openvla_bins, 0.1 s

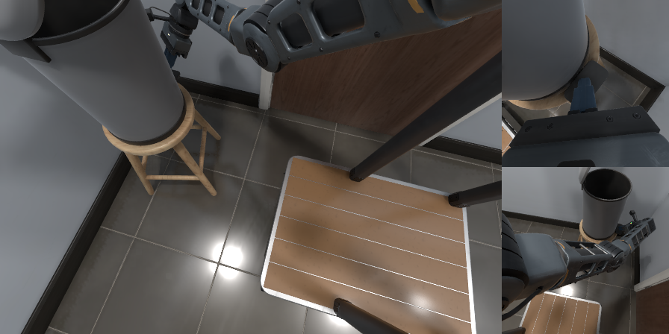R -282 -329 711, -54 59 60, -51 -80 32, 0. Camera 1027, 0 -36 -93

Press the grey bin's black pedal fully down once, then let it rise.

128 126 122 128 128 128 0
